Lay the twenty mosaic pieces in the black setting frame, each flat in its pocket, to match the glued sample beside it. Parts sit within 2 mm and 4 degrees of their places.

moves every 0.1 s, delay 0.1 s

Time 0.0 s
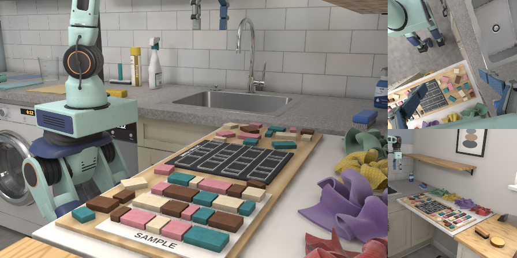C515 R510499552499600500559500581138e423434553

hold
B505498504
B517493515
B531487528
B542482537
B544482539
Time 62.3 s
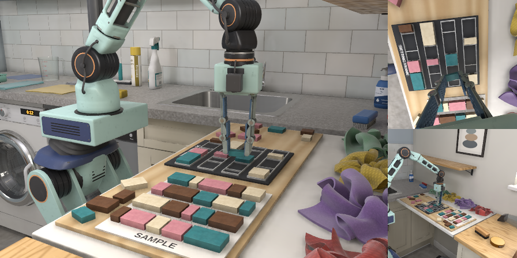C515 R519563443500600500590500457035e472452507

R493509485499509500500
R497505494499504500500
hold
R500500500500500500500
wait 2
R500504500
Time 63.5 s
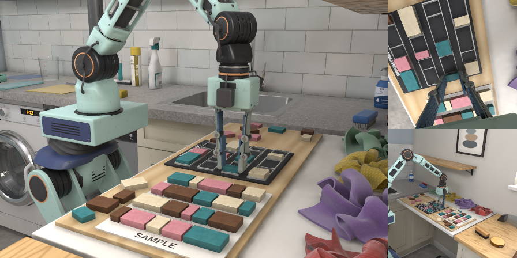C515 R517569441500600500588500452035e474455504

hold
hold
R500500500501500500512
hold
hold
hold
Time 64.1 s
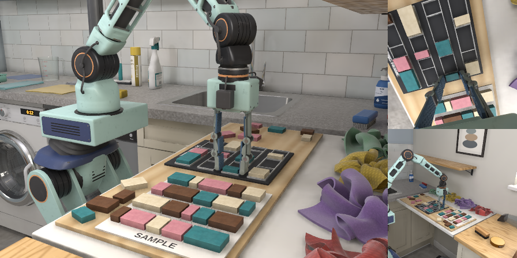C515 R517569441500600501588500452047e474455503

hold
hold
R500492500
R498484499
R489483493500501500500
R477488484500503500500
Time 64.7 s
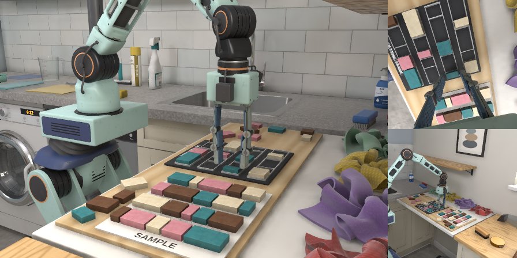C515 R514563439500600500587500451047e472453504

R464494475500505500500
R455499470500506500500
R451500467500506500500
R451500466500506500500
R452500467500506500500
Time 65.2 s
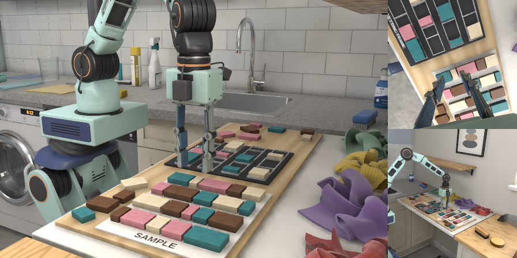C515 R490562422501600500581500442047e464452496

R450500466500507501500
R450500467500507501500
R452500467499506500500
R451500466499506500500
R452501467499506501500
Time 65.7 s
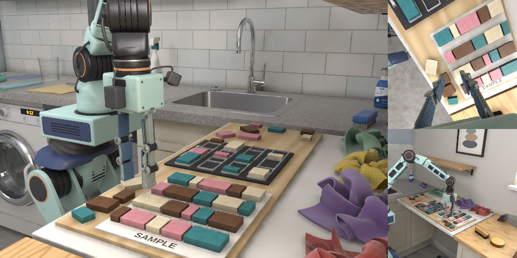C515 R466562405501600500574500433047e457455484

R458504471500505501500
R465506476500505500500
R476509484499503500500
R487509491
R495506496499501500500
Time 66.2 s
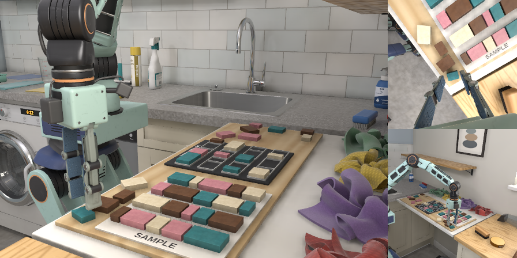C515 R449566394500600500570500428047e452461474

hold
hold
hold
hold
R501504500
R502509500500499501500
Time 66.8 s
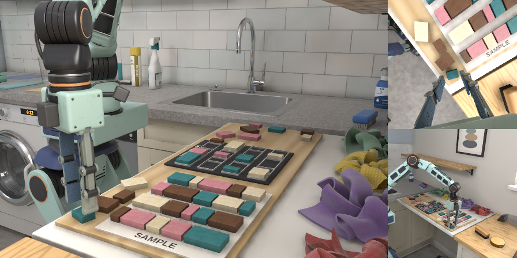C515 R449566393500600500569499428047e452461474

R501510500
R501508500
R500504500
hold
hold
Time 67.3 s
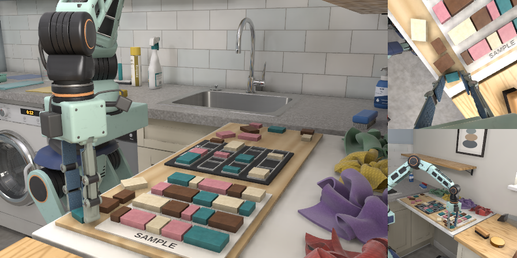C515 R450570393500600500570500428047e453463473

R500500500500500500483
hold
hold
hold
hold
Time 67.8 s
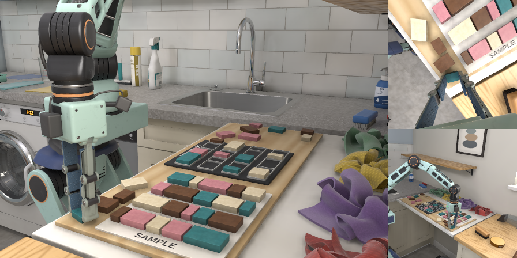C515 R450570393499600500570500428035e453463473

hold
R500498500500500500493
R500489500500500500504
R501479502
R509478510500499500500
R518483519500497500500
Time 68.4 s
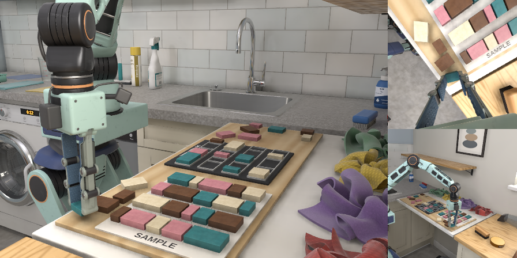C515 R450564394500600500570500428035e453459477

R528491529500496500500
R535497537501495500500
R538500541501495500500
R538500541501495500500
R538500541501495500500
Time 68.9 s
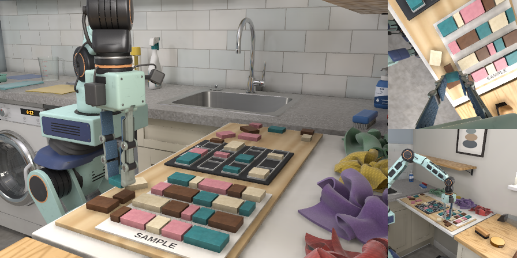C515 R467561412500600499576500434035e457450492

R538500541501494500500
R537500540501494500500
R538500541501495499500
R538500540500495499500
R538500540500495500500
